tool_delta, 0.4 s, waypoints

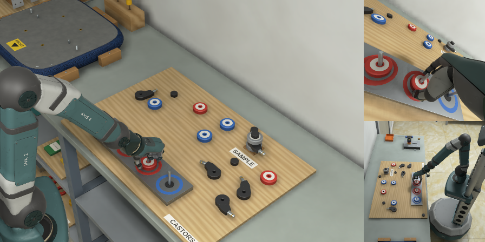R -99 1220 1202, -8 99 15, 88 0 47, 28, tips 15 17 124, 15 74 125, 7 45 63. Base. Camera 1264, 0 66 75, 100 0 0

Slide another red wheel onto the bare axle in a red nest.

R500500500501500499513t500492500i500511500m500499506 B500500500
